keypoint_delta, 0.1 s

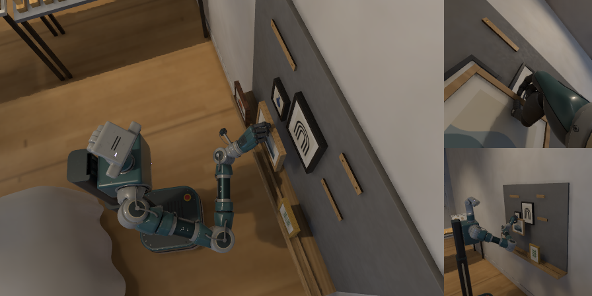R 116 1147 547, 95 8 29, 6 -99 8, 3, tips 17 33 107, 19 57 109, 7 45 62, -10 43 55, -22 42 51. Base. Camera 2326, -6 92 38, 100 7 0

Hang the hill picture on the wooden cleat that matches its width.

R489462539500495501499504501t501509495i502490494m500500501r500500500l500500500
